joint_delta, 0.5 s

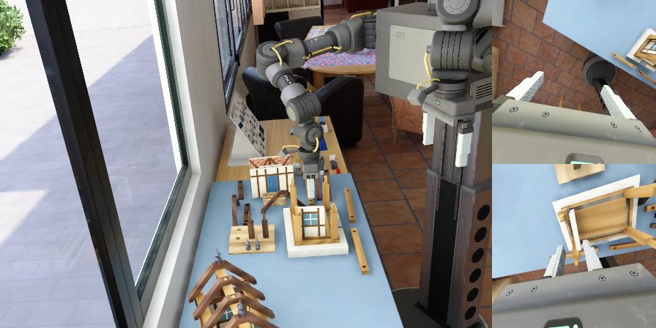R joints 86 12 -116 102 -64 -9 29, 450 -105 221, -1 0 -100, -50 -86 0, 34. L joints 143 51 -132 116 -79 28 131, 442 400 540, 0 0 -100, -26 -97 0, 110. Torso joints 925. Base. Camera 1198 1054 978, -38 -82 -42, -89 45 -10

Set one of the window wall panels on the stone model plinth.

R458503483457527472470500 B500500500
